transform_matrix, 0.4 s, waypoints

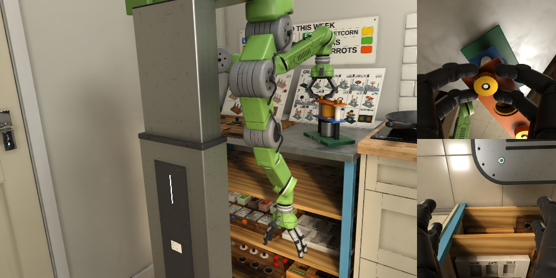R 211 -181 514, 0 0 -100, 0 100 0, 126, tips 18 -74 147, 18 74 147, -18 74 147, -18 -74 147. L 572 -164 1024, 0 0 -100, 32 -95 0, 18, tips 19 17 130, 18 -17 131, -18 -18 131, -18 17 130. Base. Camera -815 -719 1247, 73 63 -25, 64 -76 -6
right matrix: -1.000 0.000 -0.001 0.211 0.000 1.000 0.000 -0.181 0.001 0.000 -1.000 0.514; gripper: 0.126; thumb: 0.018 -0.074 0.147; index: 0.018 0.074 0.147; middle: -0.018 0.074 0.147; ring: -0.018 -0.074 0.147
left matrix: 0.948 0.319 0.001 0.572 0.319 -0.948 0.001 -0.164 0.001 0.000 -1.000 1.024; gripper: 0.018; thumb: 0.019 0.017 0.130; index: 0.018 -0.017 0.131; middle: -0.018 -0.018 0.131; ring: -0.018 0.017 0.130
base: 0.000 0.000 0.000

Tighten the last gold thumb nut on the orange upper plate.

right matrix: -1.000 0.000 -0.002 0.211 0.000 1.000 -0.001 -0.181 0.002 -0.001 -1.000 0.514
left matrix: 0.907 0.421 0.000 0.571 0.421 -0.907 0.001 -0.164 0.001 -0.001 -1.000 1.025; index: 0.018 -0.018 0.131; middle: -0.018 -0.017 0.131; ring: -0.018 0.017 0.131
